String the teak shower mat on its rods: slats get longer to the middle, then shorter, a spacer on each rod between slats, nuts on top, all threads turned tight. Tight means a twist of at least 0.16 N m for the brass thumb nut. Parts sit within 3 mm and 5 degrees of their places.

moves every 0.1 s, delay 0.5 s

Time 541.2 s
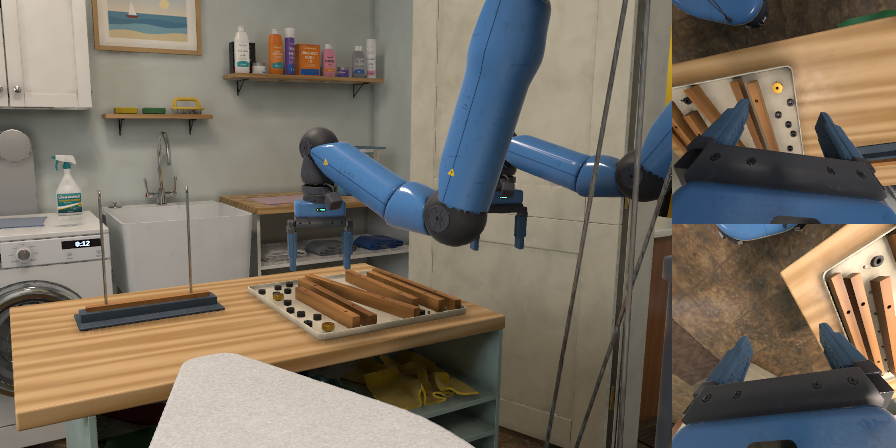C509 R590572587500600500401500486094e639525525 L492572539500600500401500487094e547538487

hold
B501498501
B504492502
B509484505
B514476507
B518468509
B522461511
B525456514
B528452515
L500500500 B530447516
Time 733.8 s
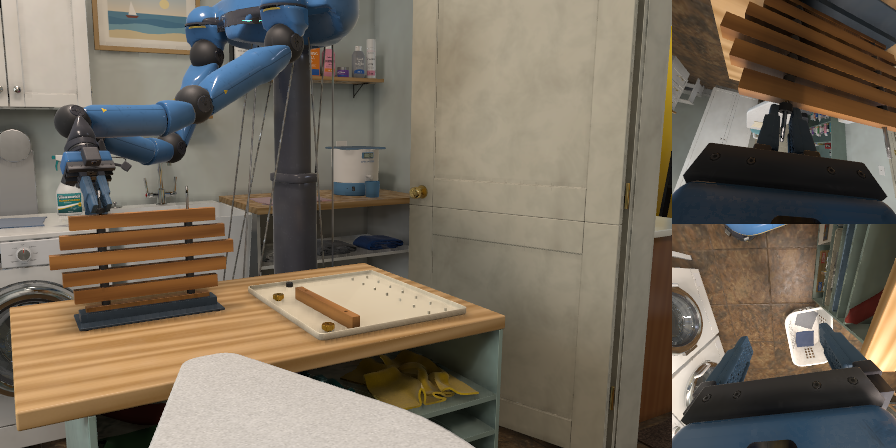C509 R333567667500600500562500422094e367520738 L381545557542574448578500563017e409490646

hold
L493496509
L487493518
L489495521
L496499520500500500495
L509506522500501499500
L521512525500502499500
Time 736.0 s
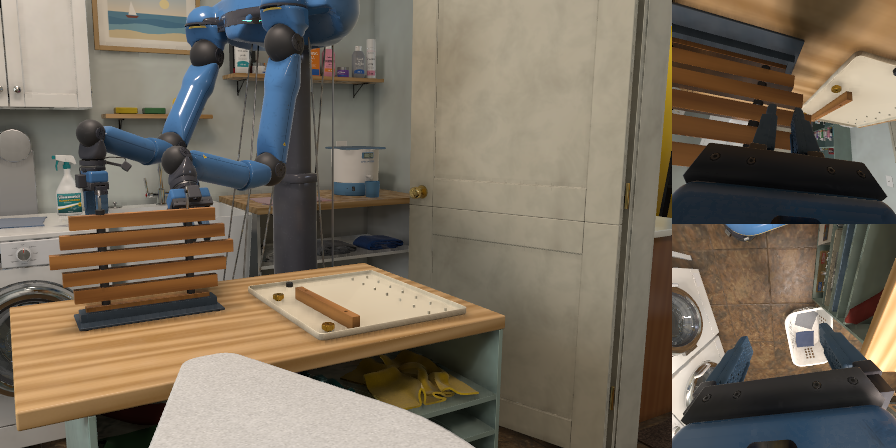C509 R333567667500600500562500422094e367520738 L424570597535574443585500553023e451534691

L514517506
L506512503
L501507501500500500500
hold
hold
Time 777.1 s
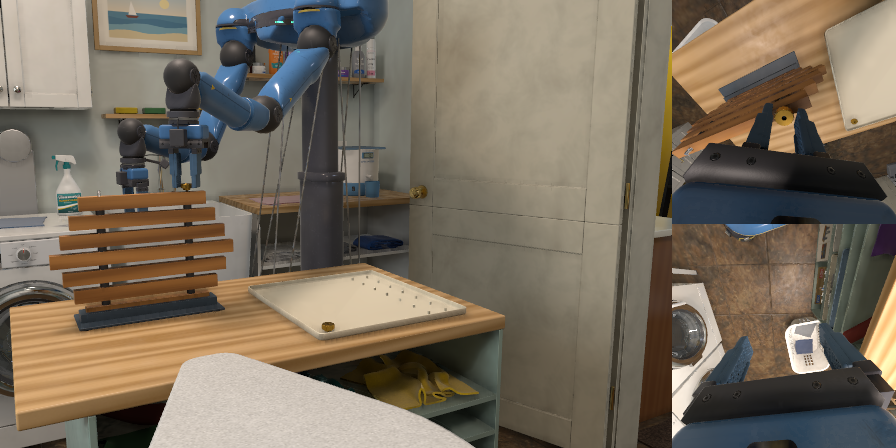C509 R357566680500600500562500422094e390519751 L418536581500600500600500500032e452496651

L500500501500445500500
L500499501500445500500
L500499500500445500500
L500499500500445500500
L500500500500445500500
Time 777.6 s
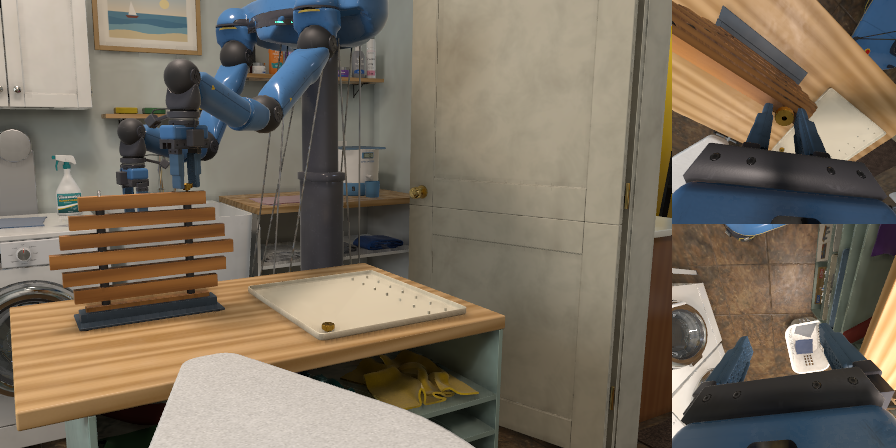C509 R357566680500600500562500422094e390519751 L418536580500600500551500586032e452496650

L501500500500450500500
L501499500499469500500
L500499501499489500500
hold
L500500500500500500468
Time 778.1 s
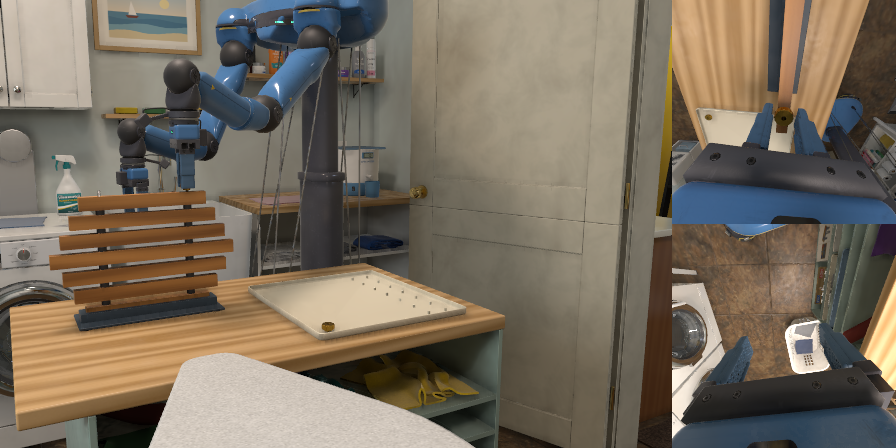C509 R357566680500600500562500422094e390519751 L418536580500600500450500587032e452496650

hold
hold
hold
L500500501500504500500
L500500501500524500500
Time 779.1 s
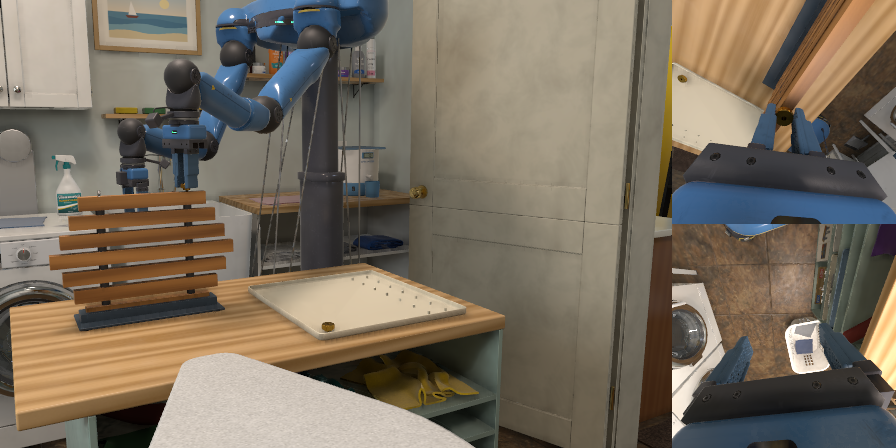C509 R357566680500600500562500422094e390519751 L418536580500600499426500567025e452496651

L500500500500555500500
L500500500500555500500
L500500500500555500500
L500500500500555500500
L500500500500555500500
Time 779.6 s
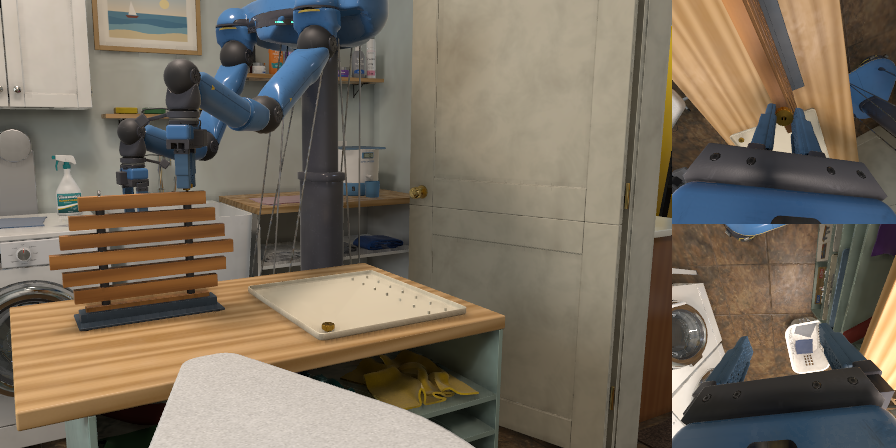C509 R357566680500600500562500422094e390519751 L418536580500600500517500599025e452496651

L500500500500555500500
L500500500500554499500
L500500500500555499500
L500500500500555500500
L500500500500554500500
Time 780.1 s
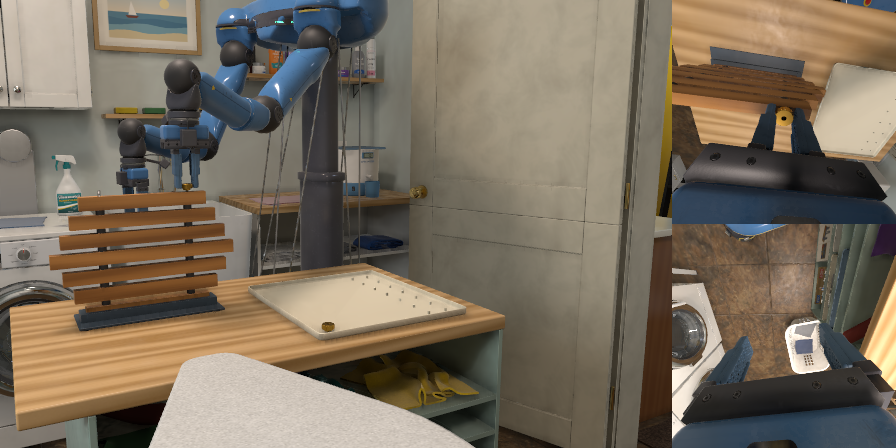C509 R357566680500600500562500422094e390519751 L418536581500600500594500534025e452496651

L500500500500554500500
L500500500499555500500
L500500500499555500500
L500500500500555500500
L500500500500555500500
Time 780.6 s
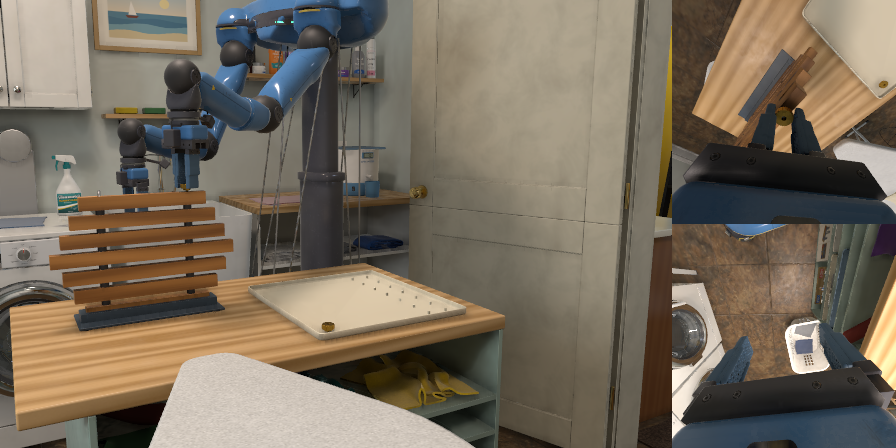C509 R357566680500600500562500422094e390519751 L418536581500600500577500436025e452496651

L500500500500555500500
L500500500500555500500
L500500500499554500500
L500500500499555500500
L500500500500555500500
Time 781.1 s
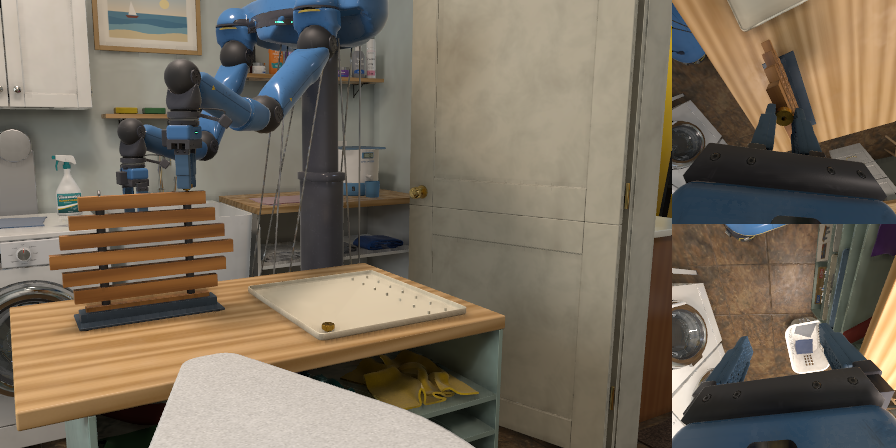C509 R357566680500600500562500422094e390519751 L418536580500600500484500401025e452496651

L500500500500555500500
L500500500500551500500
L500500501500531500500
L500500501500511500500
hold
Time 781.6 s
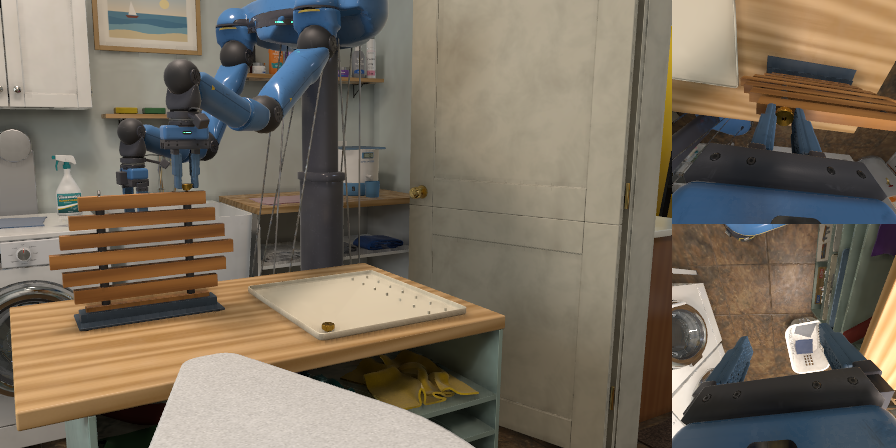C509 R357566680500600500562500422094e390519751 L418537580500600500406500465025e452496651

hold
L500500500500500500510
L500500500500500500507
hold
hold
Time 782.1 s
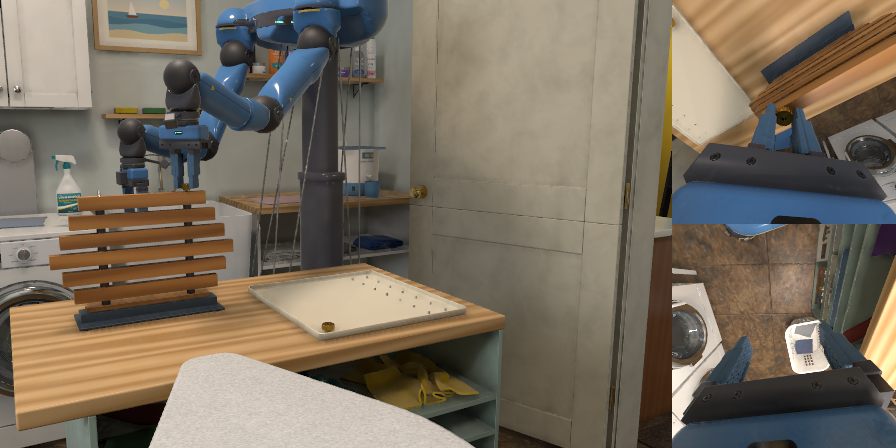C509 R357566680500600500562500422094e390519751 L418537581500600500403500523025e452496651

hold
hold
L501499500500496500500
L501499500500477500500
L500499500500456500500
L500500501500447500500
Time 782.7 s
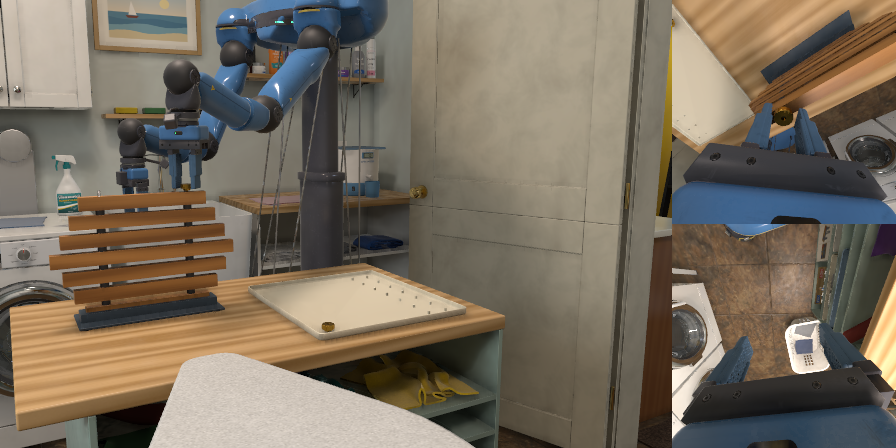C509 R357566680500600500562500422094e390519751 L418537580500600500403500523032e452496651

L500500501499445500500
L500500500500445500500
L500499500500445500500
L500499500500446500500
L500500501500446500500
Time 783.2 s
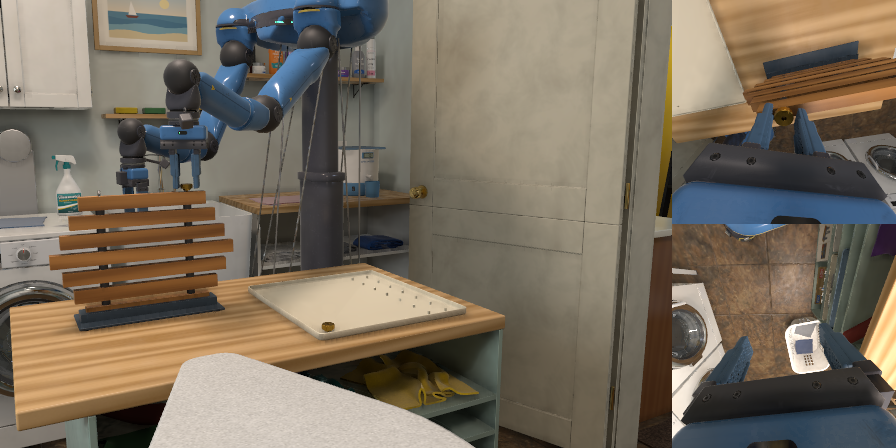C509 R357566680500600500562500422094e390519751 L418537580500600500402500479032e452496650

L500500500500445500500
L500499500500445500500
L500499500500445500500
L501500500500446500500
L501500500500446500500
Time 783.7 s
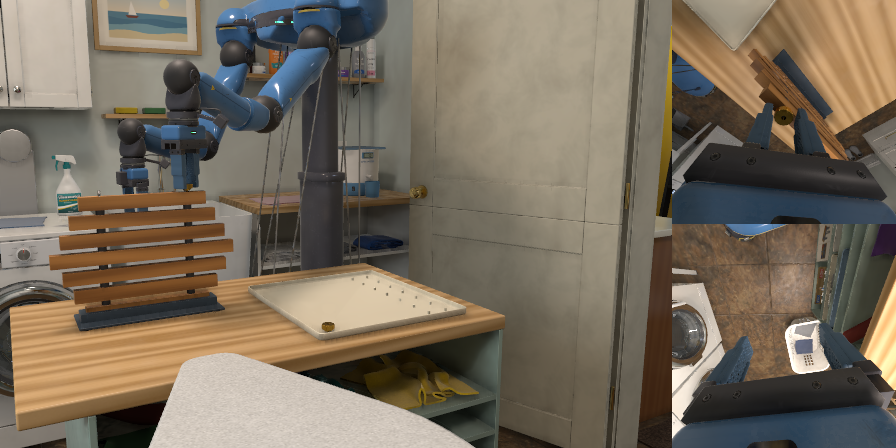C509 R357566680500600500562500422094e390519751 L418537580500600500469500405032e452496651

L500499501500445500500
L500499501500445500500
L500500500499445500500
L500500500499445500500
L500499501500446501500
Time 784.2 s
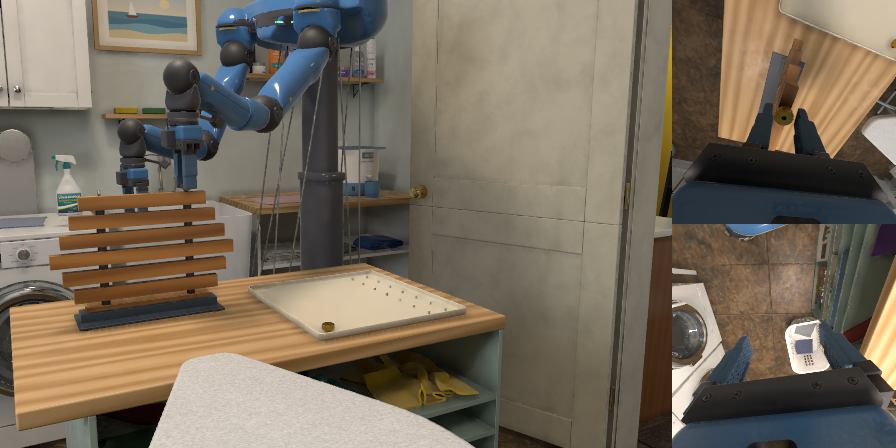C509 R357566680500600500562500422094e390519751 L418537580500600500567500425032e452496650

L500499501500446501500
L501500500500445500500
L500500500500445500500
L500500500500445500500
L500500500500445500500
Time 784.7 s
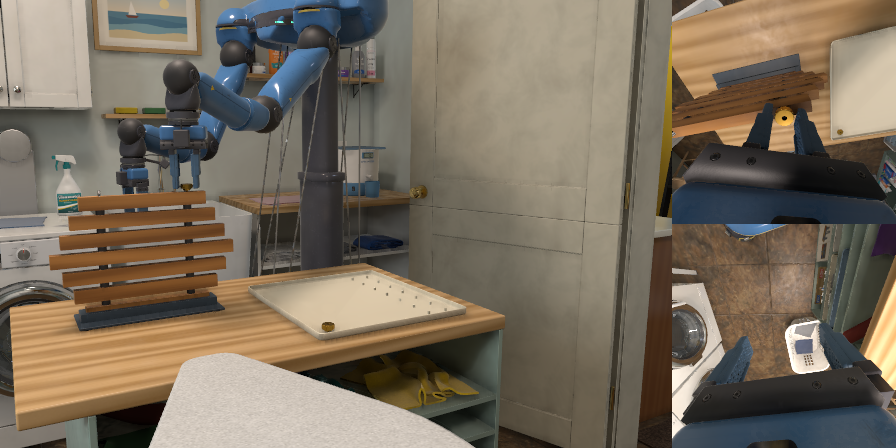C509 R357566680500600500562500422094e390519751 L418537580500600500598500521032e452496651

L500499500500445500500
L500499500499446500500
L500499500499445500500
L500500501500445501500
L501500501500449501500
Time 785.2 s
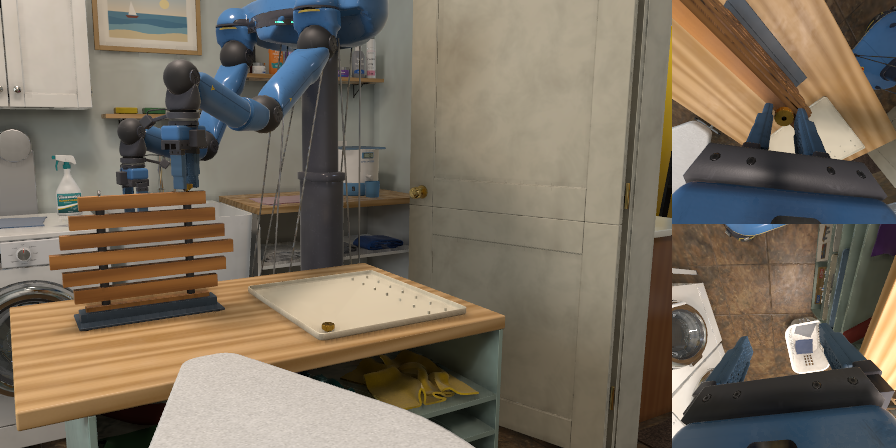C509 R357566680500600500562500422094e390519751 L418537580500600500531500595032e452496651

L501500500500469500500
L500500500500489500500
hold
L500499501500501500468
hold
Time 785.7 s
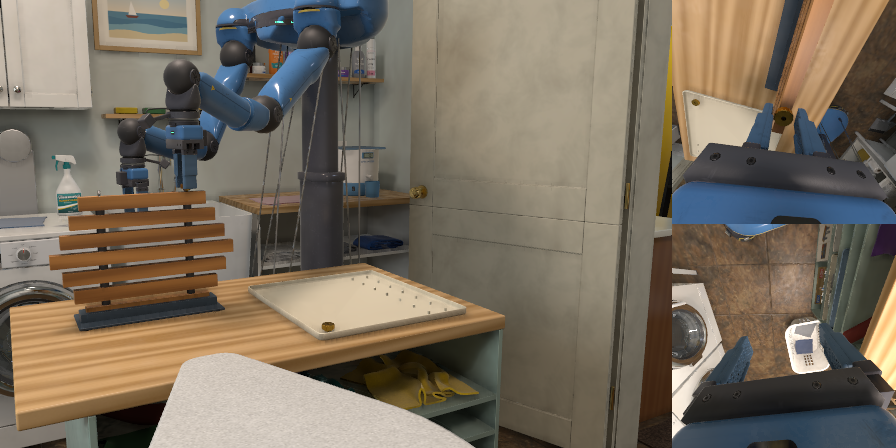C509 R357566680500600500562500422094e390519751 L418537580500600500434500575032e452496651

hold
L500500500
hold
hold
L500500500500503500500
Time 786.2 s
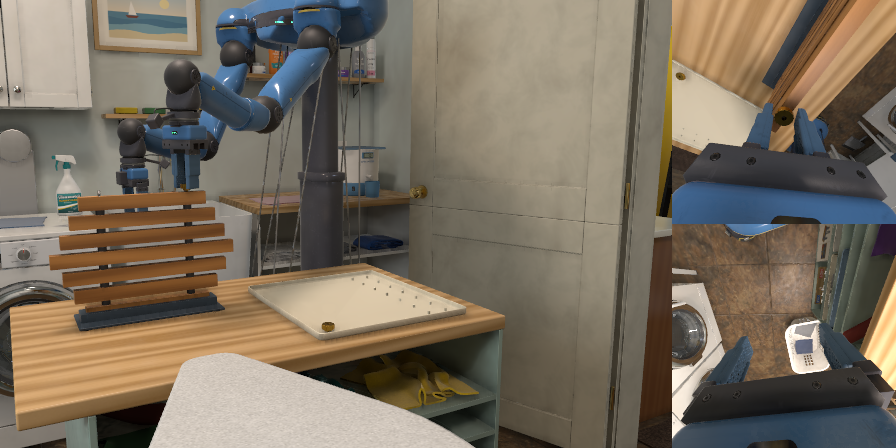C509 R357566680500600500562500422094e390519751 L418537581500600500422500562032e452496651

L500500500500523500500
L500500500500544500500
L500500500500553500500
L500500500500554500500
L500500500500554500500
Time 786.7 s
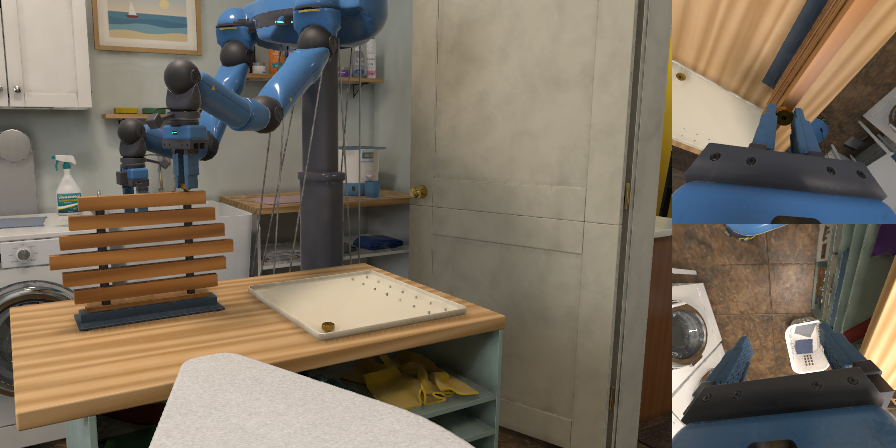C509 R357566680500600500562500422094e390519751 L418537581500600500422500563023e452496651

L500500500500555500500
L500500500500555500500
L500500500500555500500
L500500500500555500500
L500500500500555500500
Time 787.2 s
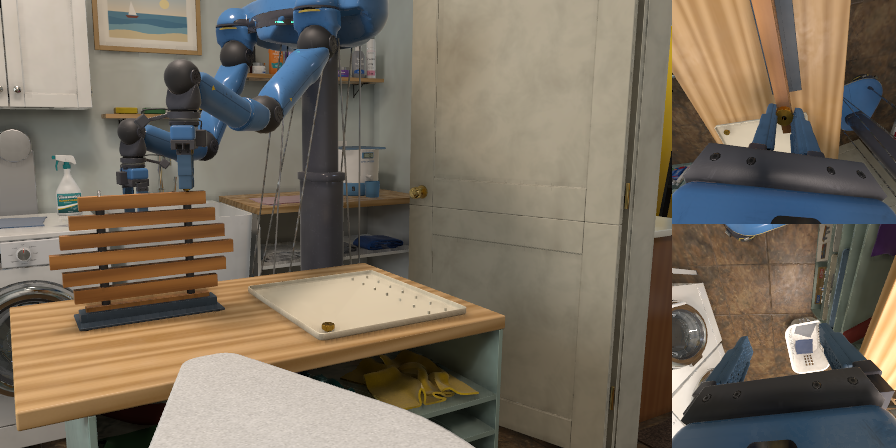C509 R357566680500600500562500422094e390519751 L418537580500600500496500600023e452496651

L500500500500555500500
L500500500499555500500
L500500500499555500500
L500500500500555500500
L500500500500554500500
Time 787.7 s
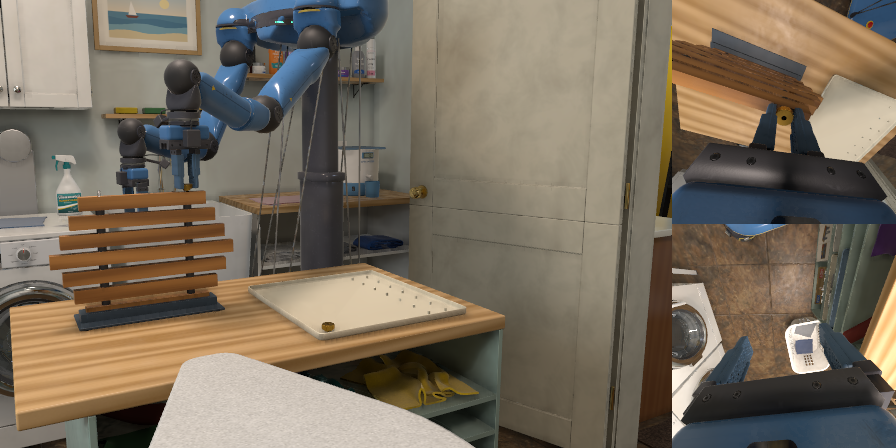C509 R357566680500600500562500422094e390519751 L418537580500600500585500553023e452496650

L500500500500555500500
L500500501500555500500
L500500501499555500500
L500500500499554500500
L500500500500555500500
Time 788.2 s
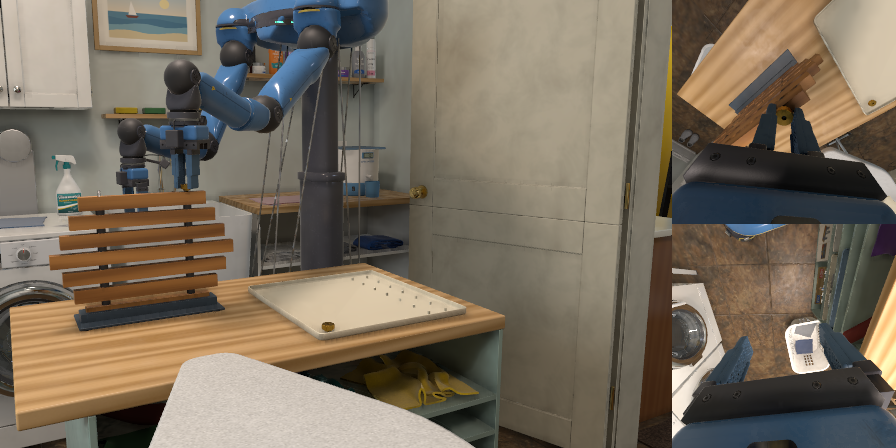C509 R357566680500600500562500422094e390519751 L418537580500600500589500454023e452496650

L500500500500555500500
L500500500499555500500
L500500500499555500500
L500500500500555500500
L500500500500555500500
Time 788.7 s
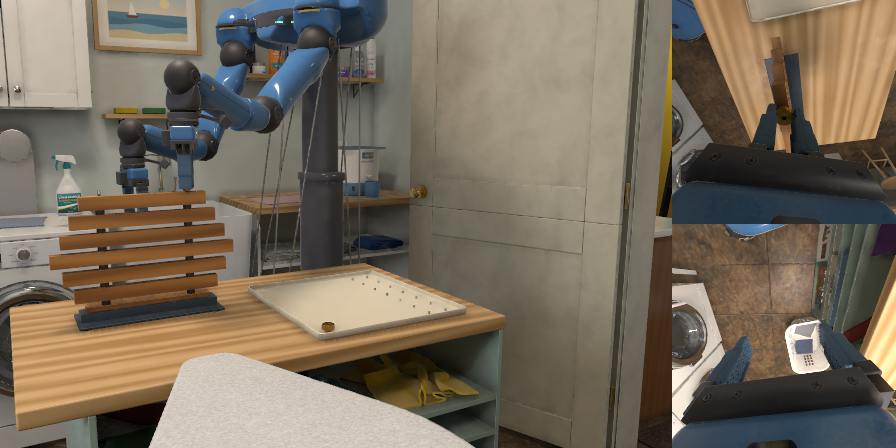C509 R357566680500600500562500422094e390519751 L418537581500600500505500400023e452496651

L500500500499554500500
L500500500500554500500
L500500500500551500500
L500500500500532500500
L500500500500511500500
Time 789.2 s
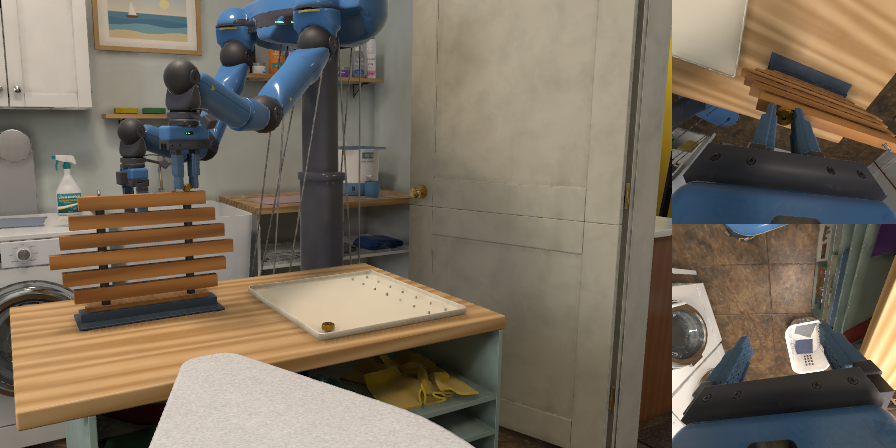C509 R357566680500600500562500422094e390519751 L418537581500600500416500446023e452496651

hold
hold
L500500500500500500510
L500500500500500500509
hold
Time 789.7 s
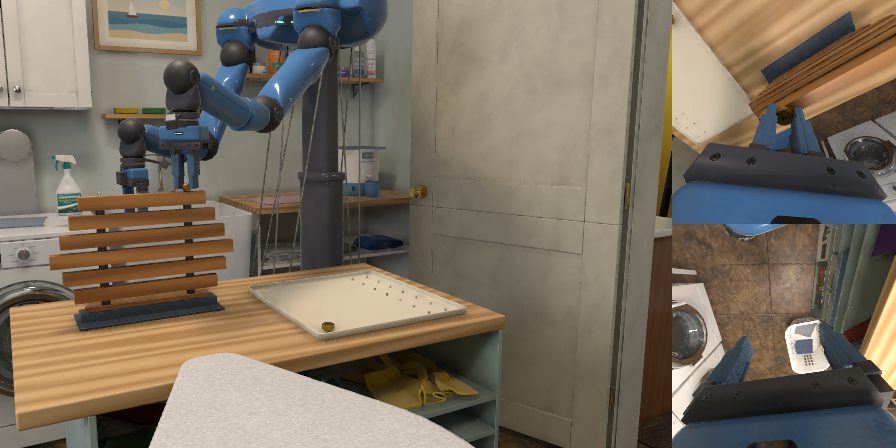C509 R357566680500600500562500422094e390519751 L418537581500600500403500523023e452496651

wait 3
L500499500500488500500
L500499500500465500500
L500499501499450500500
L500500501499446500500
L500500500500445500500
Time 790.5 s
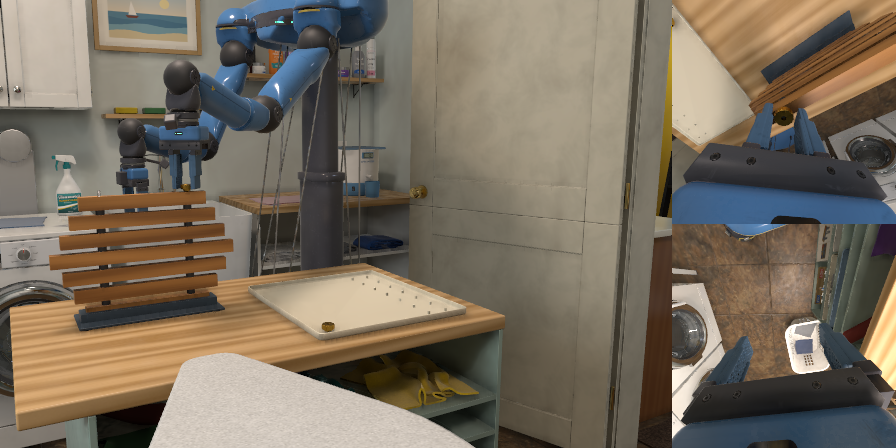C509 R357566680500600500562500422094e390519751 L418537580500600500403500523032e452496651

L501500500500445500500
L501499500500446500500
L500500500500445501500
L500500500500445501500
L500500501500445500500
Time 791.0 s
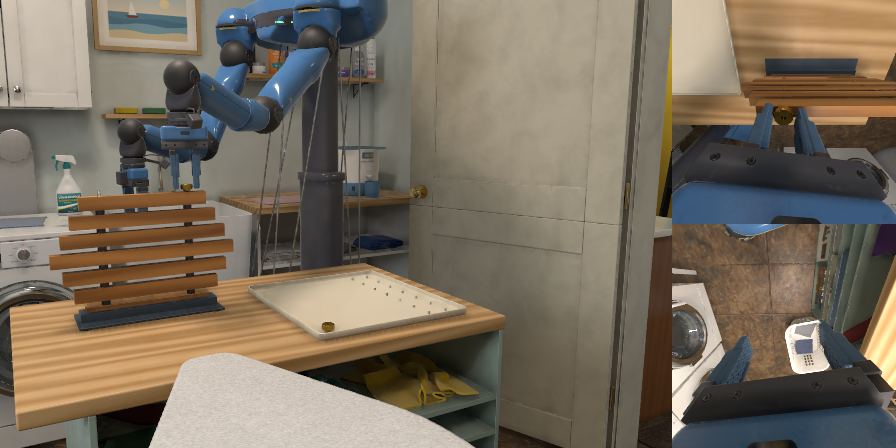C509 R357566680500600500562500422094e390519751 L418537581500600499409500459032e452496651

L500499501500446500500
L500499501500446500500
L501500500500445500500
L500500500500445500500
L500499500500445501500
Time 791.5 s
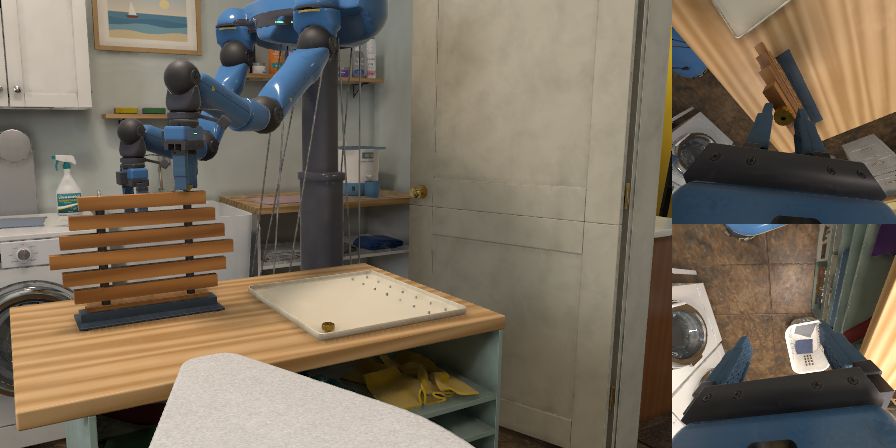C509 R357566680500600500562500422094e390519751 L418537580500600500490499401032e452496651

L500499500500445501500
L501500500500445500500
L500500501500446500500
L500499501500446500500
L500499500500445500500
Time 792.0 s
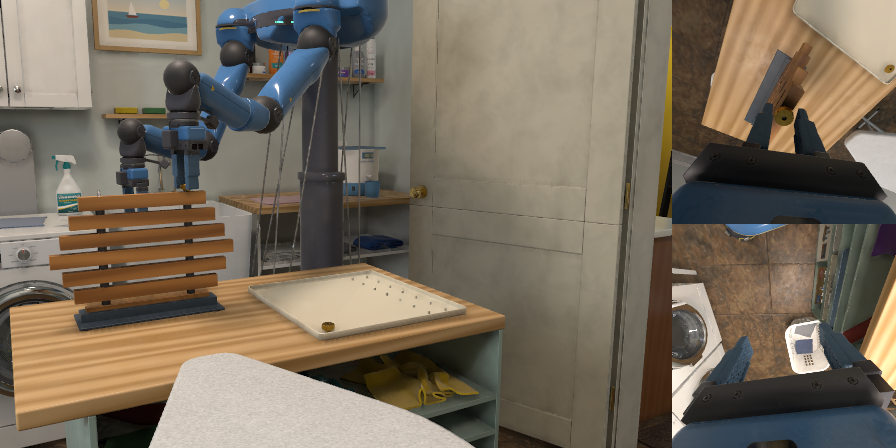C509 R357566680500600500562500422094e390519751 L418537580501600500581499441032e452496651

L500500500500445501500
L500500500500445501500
L501500500500446500500
L500499500500446500500
L500499501500445500500
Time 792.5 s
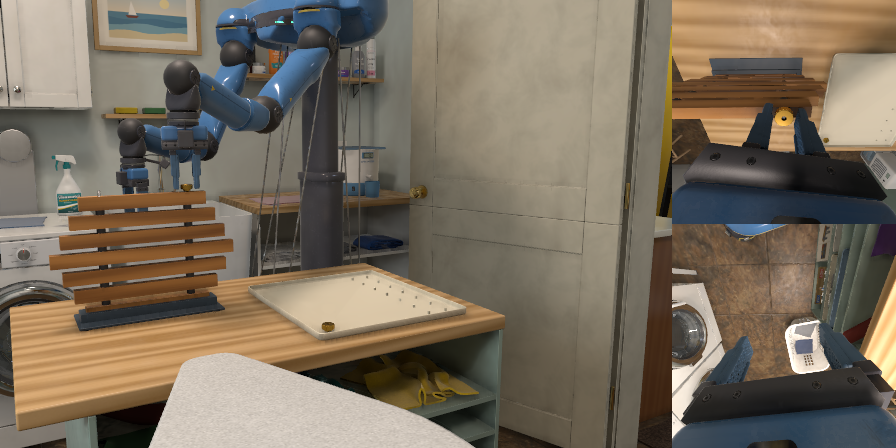C509 R357566680500600500562500422094e390519751 L418537581500600500592500540032e452496651

L500499501500445500500
L500500500500445500500
L500500500499445500500
L500499500499458500500
L500500500500480500500
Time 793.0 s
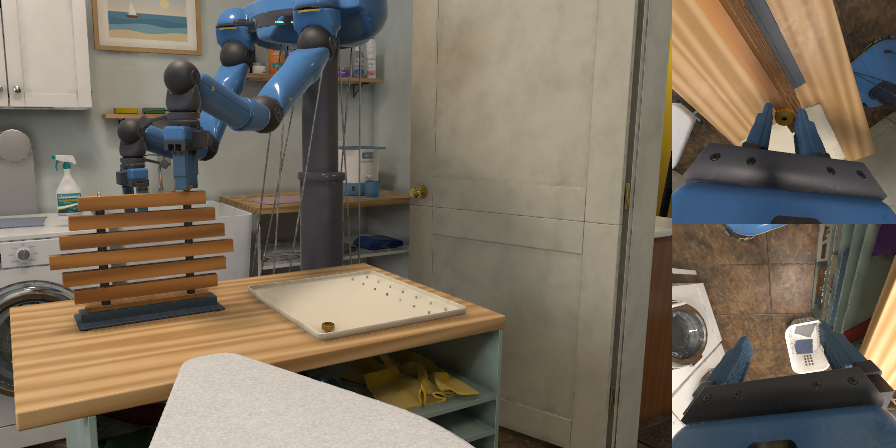C509 R357566680500600500562500422094e390519751 L418537580500600500512500599032e452496651

hold
hold
L500499501500501500468
hold
L500499500500500500500
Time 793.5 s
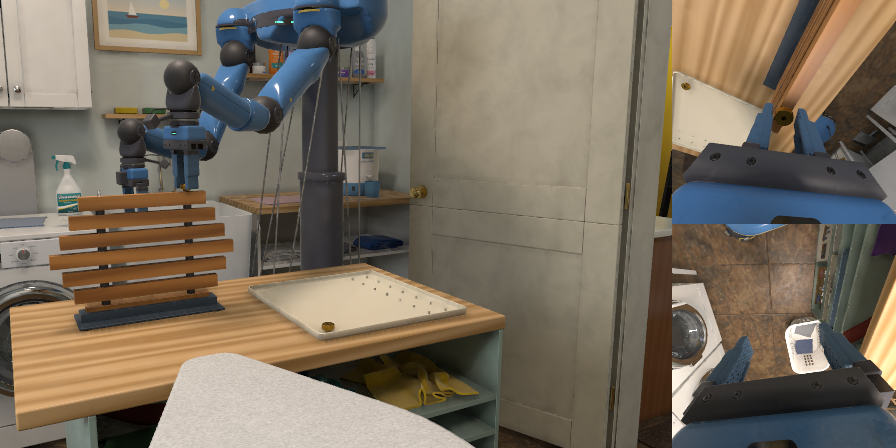C509 R357566680500600500562500422094e390519751 L418537580500600499424500565032e452496651

hold
hold
hold
L500500500500512500500
L500500501500535500500
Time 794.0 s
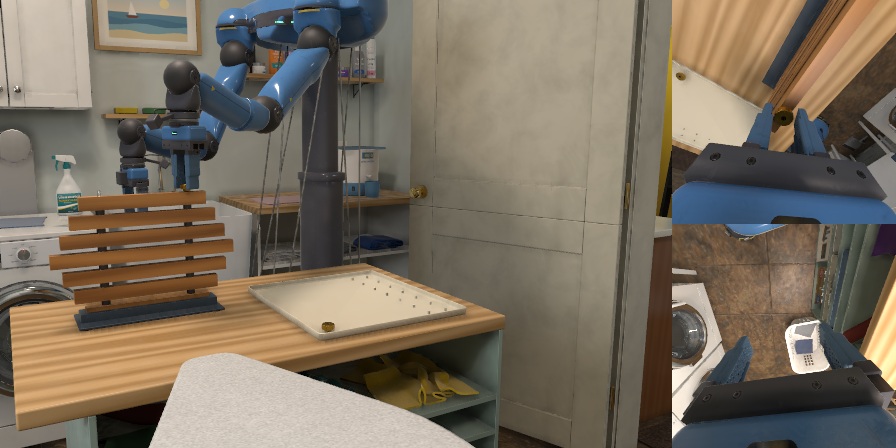C509 R357566680500600500562500422094e390519751 L418537581500600500422500562032e452496651

L500500501500550500500
L500500500500554500500
L500500500500554500500
L500500500500555500500
L500500500500555500500
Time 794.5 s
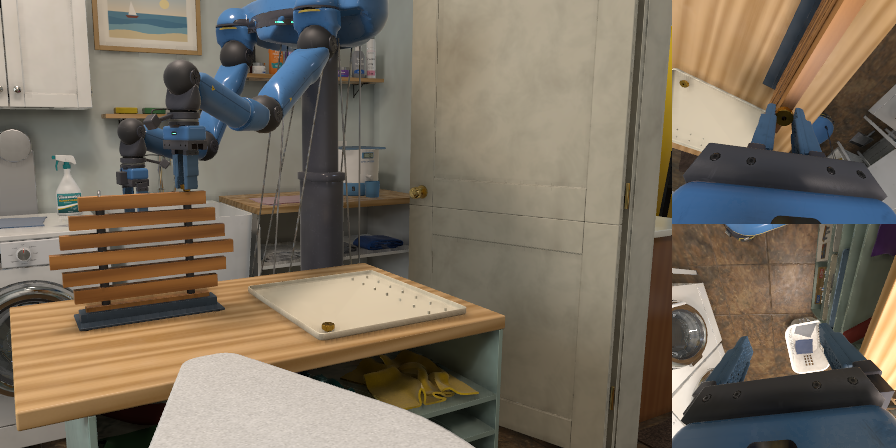C509 R357566680500600500562500422094e390519751 L418537580500600500432500573025e452496651

L500500500500555500500
L500500500500555500500
L500500500500555500500
L500500500500555500500
L500500500500555500500
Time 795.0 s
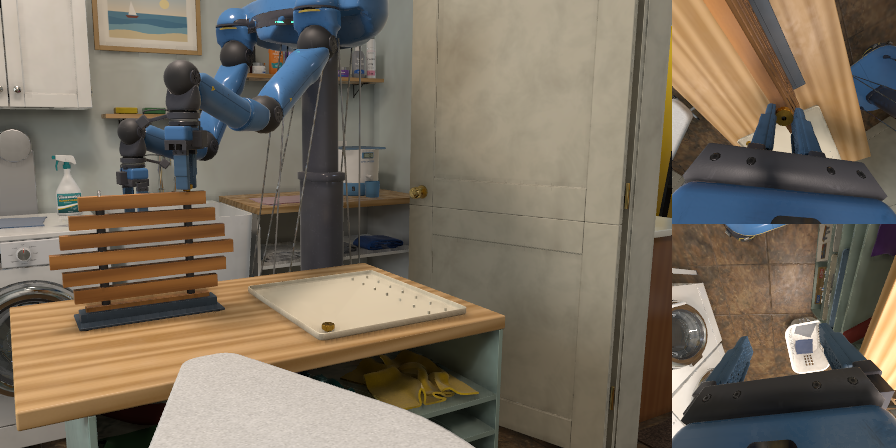C509 R357566680500600500562500422094e390519751 L418537580500600500528500596025e452496651

L500500500500555500500
L500500500500554500500
L500500500500554500500
L500500500499555500500
L500500500499555500500
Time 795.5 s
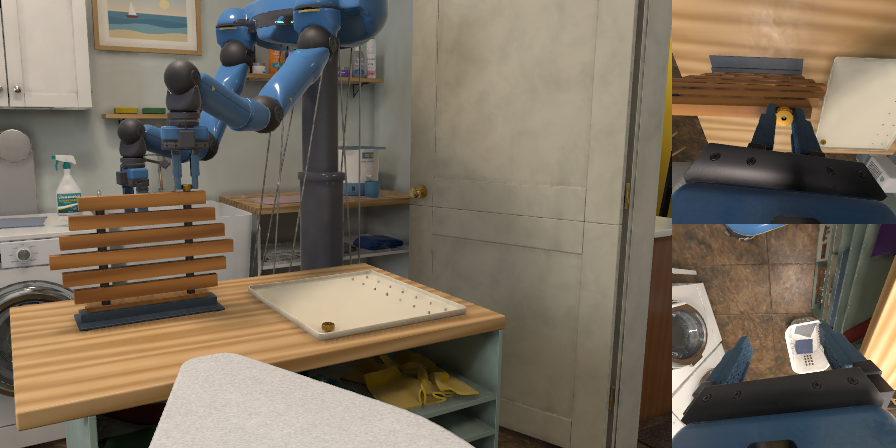C509 R357566680500600500562500422094e390519751 L418537580500600500597500524025e452496651

L500500500500555499500
L500500500500555499500
L500500500500555500500
L500500500500555500500
L500500500500555500500
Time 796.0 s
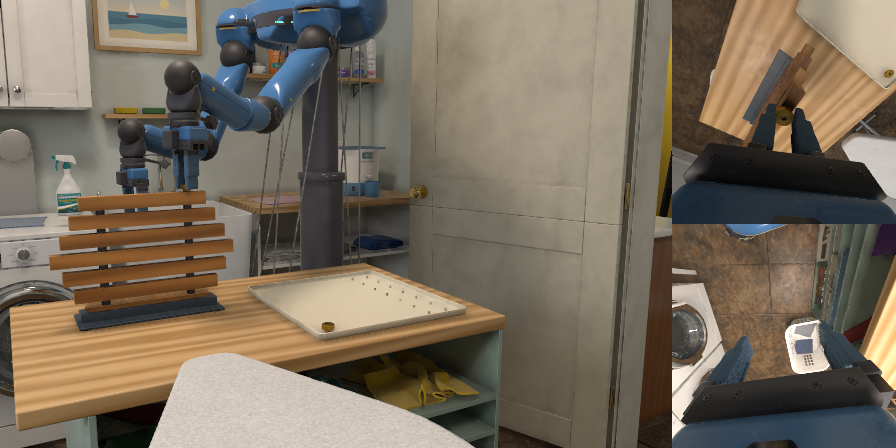C509 R357566680500600500562500422094e390519751 L418537580500600500570500429025e452496651

L500500500500555500500
L500500500500554500500
L500500500500554500500
L500500500500555500500
L500500501500555500500
